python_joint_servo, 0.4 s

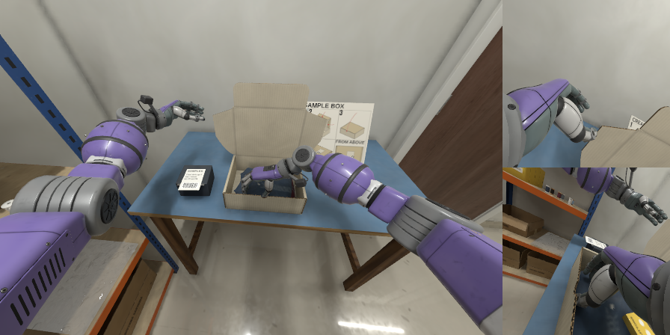R joints 78 34 -61 72 105 -55 -51, 555 -60 62, -7 29 -95, 35 90 25, 46, tips 20 19 125, 21 80 126, 4 80 125, -13 81 122. L joints 92 12 -12 29 85 -48 0, 783 116 275, 20 -92 -35, -98 -16 -14, 42, tips 15 -18 124, 21 -75 126, 4 -76 125, -12 -76 122. Torso joints 440. Base. Head -6 41. Camera 165 -8 532, 75 -8 -65, -10 -99 0
right.servo_j([1.360, 0.586, -1.056, 1.256, 1.825, -0.964, -0.896])
right.gripper.move(0.046)
right.move_thumb(0.020, 0.019, 0.125)
right.move_index(0.021, 0.080, 0.126)
right.move_middle(0.004, 0.080, 0.125)
right.move_ring(-0.013, 0.081, 0.122)
left.servo_j([1.611, 0.210, -0.214, 0.513, 1.483, -0.834, -0.003])
left.gripper.move(0.042)
left.move_thumb(0.015, -0.018, 0.124)
left.move_index(0.021, -0.075, 0.126)
left.move_middle(0.004, -0.076, 0.125)
left.move_ring(-0.012, -0.076, 0.122)
torso.move(0.440)
base.move(0.000, 0.000, 0.000)
head.move(-0.105, 0.714)

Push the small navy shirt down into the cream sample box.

right.servo_j([1.412, 0.665, -1.031, 1.392, 1.777, -0.973, -0.785])
right.gripper.move(0.056)
right.move_thumb(0.013, 0.011, 0.124)
right.move_middle(0.004, 0.081, 0.125)
right.move_ring(-0.013, 0.081, 0.121)
left.servo_j([1.613, 0.209, -0.214, 0.510, 1.483, -0.834, -0.005])
left.move_thumb(0.015, -0.019, 0.124)
left.move_index(0.021, -0.076, 0.126)
head.move(-0.102, 0.714)
